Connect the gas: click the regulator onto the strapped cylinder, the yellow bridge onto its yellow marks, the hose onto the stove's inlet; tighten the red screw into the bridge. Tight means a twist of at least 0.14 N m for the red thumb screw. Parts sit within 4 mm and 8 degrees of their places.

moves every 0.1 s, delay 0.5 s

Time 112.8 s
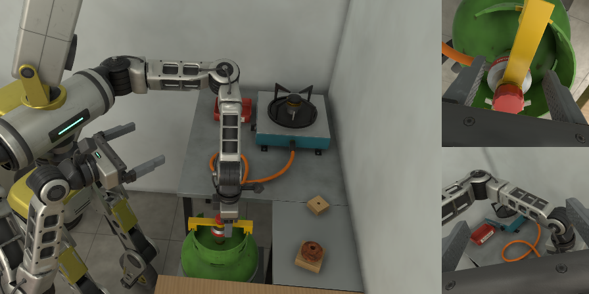C543 R463647413576507565564510424110e398708355 L509742426500600500500500400066e504656492

L500500500500500500460
L500500500500500500460
L500500500500500500460
L500500500500500500474
hold
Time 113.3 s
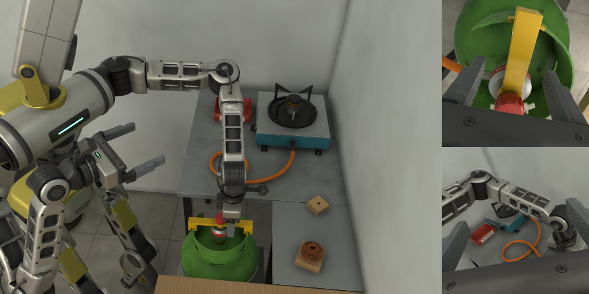C543 R463647413576507565564510424110e398708355 L511742426500600500492500400066e504657492

hold
hold
hold
L500505500
L500509500
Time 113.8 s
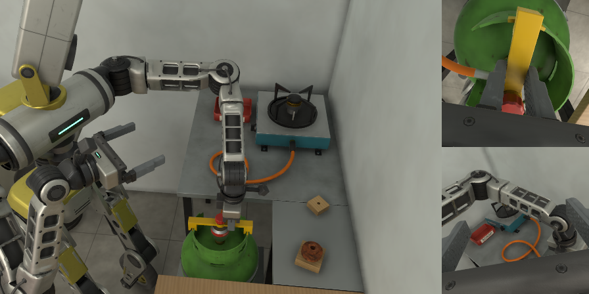C543 R463647413576507565564510424110e398708355 L511742426500600500492500400021e504657492

L500513500
L500517500
L500517500
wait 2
L500511500
L500505500
